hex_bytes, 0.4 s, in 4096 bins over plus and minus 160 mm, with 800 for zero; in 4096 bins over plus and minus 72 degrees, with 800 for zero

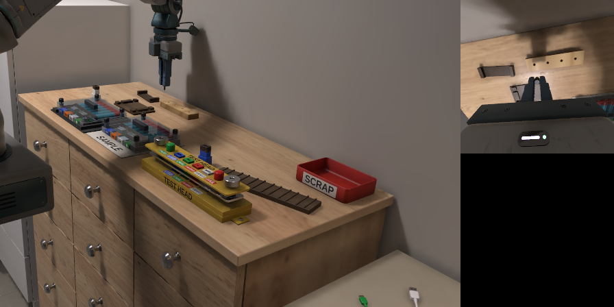R -165 353 1453, 0 100 0, 57 0 -82, 11. Base. Camera 1336, 3 36 93, 100 -7 0

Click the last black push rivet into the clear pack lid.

36E9707B18027F97DFFFF800800800
